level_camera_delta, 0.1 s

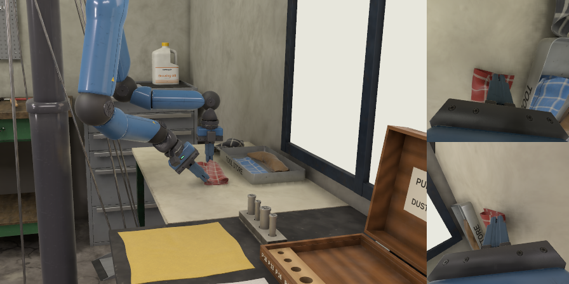R -24 463 1482, 71 70 12, -69 72 -11, 2. L -10 466 1726, 0 100 0, 99 0 17, 2. Base. Camera 1289, 0 23 97, 100 -1 0

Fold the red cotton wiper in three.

R500500499500500500498 L499500507500500500498 B500500500
